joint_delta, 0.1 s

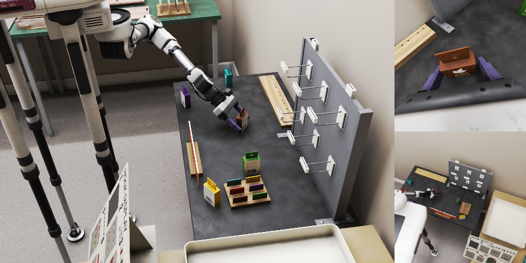R joints -67 79 127 124 -12 -26 122, 685 -98 751, 57 -54 -62, -69 -73 0, 80. Torso joints 653. Base. Camera 211 -1351 1769, 17 76 -62, 97 -26 -5

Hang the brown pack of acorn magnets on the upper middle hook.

R499500500500501501500496 B500500500
